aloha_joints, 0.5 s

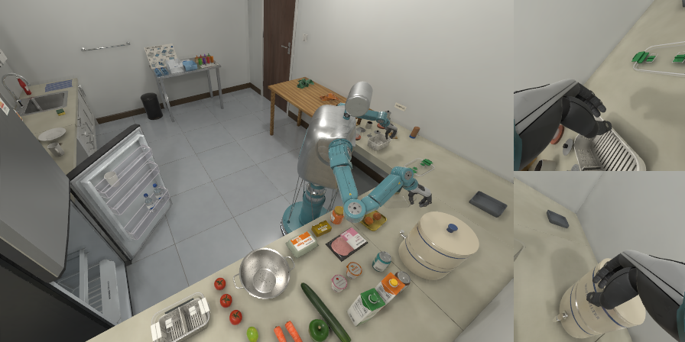R joints 42 65 -22 132 48 -84 46, 480 -309 1037, 17 0 -99, 99 0 17, 20, tips 16 29 124, 21 65 126, 4 64 126. L joints 2 65 2 101 36 -56 47, 482 538 876, 11 2 -99, -87 -48 -11, 20, tips 15 -30 125, 21 -64 125, 4 -65 125. Torso joints 299. Base. Camera -45 -1256 1950, -23 70 -68, 95 31 -1
[0.030, 1.136, 0.031, 1.757, 0.634, -0.985, 0.825, 0.21, 0.015, -0.030, 0.125, 0.021, -0.064, 0.125, 0.004, -0.065, 0.125, 0.731, 1.128, -0.380, 2.301, 0.841, -1.458, 0.809, 0.21, 0.016, 0.029, 0.124, 0.021, 0.065, 0.126, 0.004, 0.064, 0.126, 0.299, 0.000, 0.000, 0.000]

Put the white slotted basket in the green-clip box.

[0.362, 1.067, -0.091, 1.310, 0.579, -1.014, 0.762, 0.21, 0.015, -0.029, 0.125, 0.021, -0.065, 0.126, 0.004, -0.064, 0.126, 0.731, 1.128, -0.380, 2.301, 0.841, -1.458, 0.809, 0.22, 0.016, 0.029, 0.124, 0.021, 0.065, 0.126, 0.004, 0.065, 0.125, 0.299, 0.000, 0.000, 0.000]
